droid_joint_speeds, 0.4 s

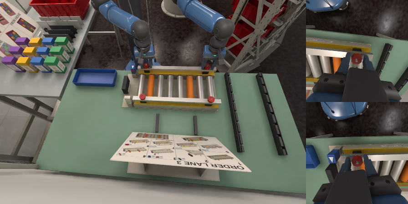R joints -35 22 76 0 -98 -143, 481 64 112, -1 0 -100, 4 100 0, 41. L joints 21 24 74 0 -97 144, 546 394 113, 0 0 -100, 26 96 0, 41. Torso joints 827. Base. Camera 1016 78 730, -44 -1 -90, 12 99 -6

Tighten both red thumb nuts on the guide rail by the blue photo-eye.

[0.00, 0.01, -0.01, -0.01, 0.00, -0.34, 0.80, 0.00, 0.00, 0.00, 0.00, -0.01, 0.33, 0.80, 0.000, 0.000, 0.000, 0.000]
